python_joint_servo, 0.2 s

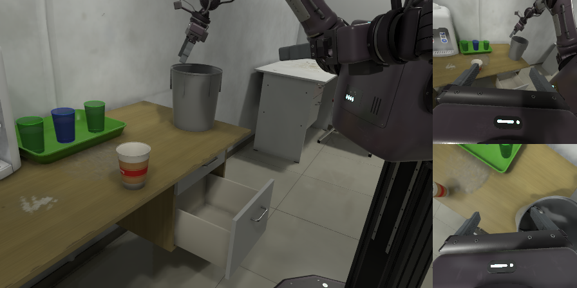R joints 137 6 103 92 71 23 -3, 450 -570 1044, 39 -5 -92, -12 -99 0, 110. L joints 19 64 26 142 -57 35 -74, 347 102 1173, 25 -94 -25, -95 -28 13, 110. Torso joints 631. Camera 651 603 1231, -27 -88 -40, -96 25 8
right.servo_j([2.393, 0.099, 1.802, 1.603, 1.232, 0.400, -0.053])
right.gripper.move(0.110)
left.servo_j([0.334, 1.110, 0.453, 2.473, -1.003, 0.602, -1.290])
left.gripper.move(0.110)
torso.move(0.631)

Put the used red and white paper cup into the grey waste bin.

right.servo_j([2.423, 0.036, 1.903, 1.666, 1.206, 0.396, -0.160])
left.servo_j([0.335, 1.110, 0.454, 2.473, -1.003, 0.603, -1.288])
